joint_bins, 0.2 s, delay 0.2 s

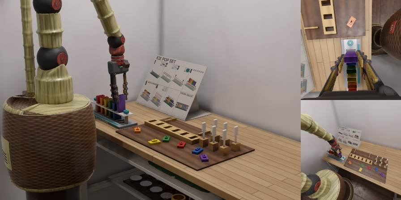R joints -27 -3 42 113 -10 29 -66, 393 160 144, 3 -8 -100, -98 -21 -1, 42. Torso joints 264. Base. Camera -406 -1923 767, 40 87 -28, 91 -42 0

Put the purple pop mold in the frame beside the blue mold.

127 126 130 129 123 125 133 70 128 128 128 128
